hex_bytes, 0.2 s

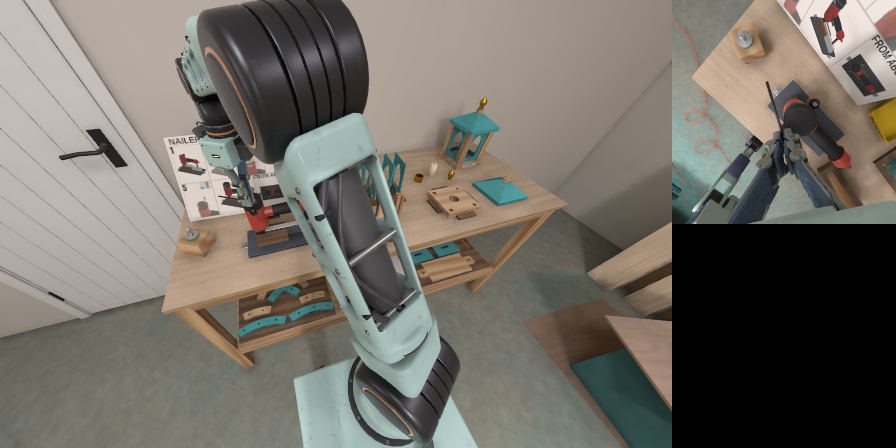R -239 391 468, 0 100 0, 21 0 98, 3. Base. Camera 616, 0 72 69, 100 0 0

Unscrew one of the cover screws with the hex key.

81780C7FF7F980B7C4FFF800800800
